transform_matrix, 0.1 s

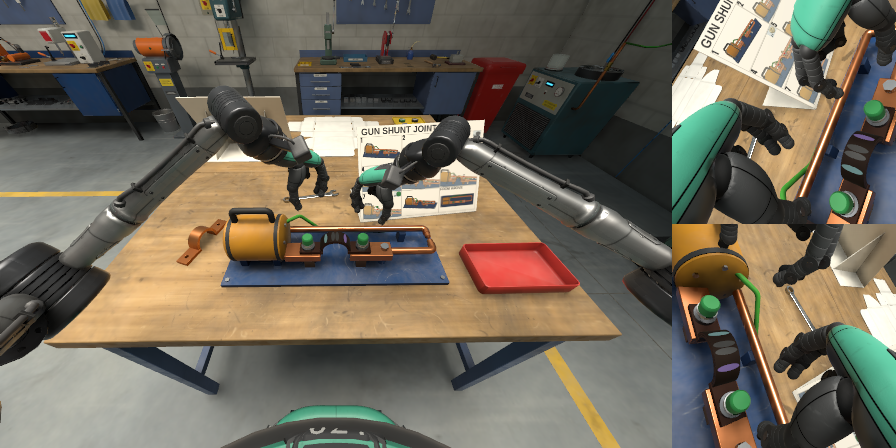R 486 -77 181, -1 0 -100, 71 70 0, 49, tips 15 14 124, 24 77 126, 6 80 125, -10 40 66, -21 39 60. L 493 60 220, 0 0 -100, -78 62 0, 49, tips 15 -14 124, 24 -77 126, 6 -80 125, -10 -40 66, -22 -39 60. Base. Head 0 42. Camera 103 0 521, 71 0 -70, 0 -100 0
right matrix: -0.702 0.712 -0.007 0.486 0.712 0.702 0.002 -0.077 0.007 -0.004 -1.000 0.181; gripper: 0.049; thumb: 0.015 0.014 0.124; index: 0.024 0.077 0.126; middle: 0.006 0.080 0.125; ring: -0.010 0.040 0.066; little: -0.021 0.039 0.060
left matrix: -0.623 -0.782 0.001 0.493 -0.782 0.623 0.000 0.060 -0.001 -0.001 -1.000 0.220; gripper: 0.049; thumb: 0.015 -0.014 0.124; index: 0.024 -0.077 0.126; middle: 0.006 -0.080 0.125; ring: -0.010 -0.040 0.066; little: -0.022 -0.039 0.060
base: 0.000 0.000 0.000
head: 0.001 0.734

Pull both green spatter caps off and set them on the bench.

right matrix: -0.702 0.712 -0.004 0.488 0.712 0.702 0.003 -0.075 0.005 -0.001 -1.000 0.157; gripper: 0.043; thumb: 0.015 0.017 0.124; index: 0.024 0.074 0.126; middle: 0.007 0.075 0.125; little: -0.021 0.038 0.060
left matrix: -0.703 -0.711 0.002 0.484 -0.711 0.703 -0.006 0.066 0.003 -0.006 -1.000 0.175; gripper: 0.043; thumb: 0.015 -0.017 0.124; index: 0.024 -0.073 0.126; middle: 0.006 -0.076 0.125; ring: -0.010 -0.040 0.067; little: -0.021 -0.038 0.061
